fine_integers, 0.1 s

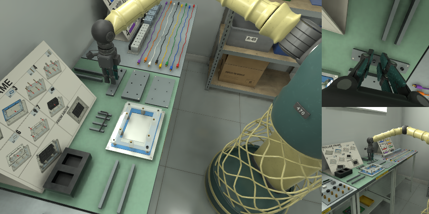R 775 -484 906, -1 0 -100, -54 -84 0, 21. Base. Camera 843 234 1568, -26 -57 -77, -94 34 6
77514,-48395,90592,30141,-8795,-87,2073,0,0,0

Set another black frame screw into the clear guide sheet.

77530,-48442,90408,30132,-8833,-85,2073,30,6,0
